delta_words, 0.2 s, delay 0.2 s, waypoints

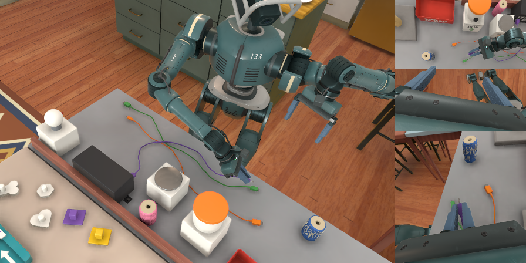R 298 995 709, 68 71 -20, -28 0 -96, 11. L 417 716 718, -21 96 -17, -66 -1 75, 110. Base. Camera 1097, 8 73 68, 99 -12 0

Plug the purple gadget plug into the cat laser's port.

R right 2 up 11 away 5 tipaway 0 close 10 L down 1 tipleft 1 B500500500
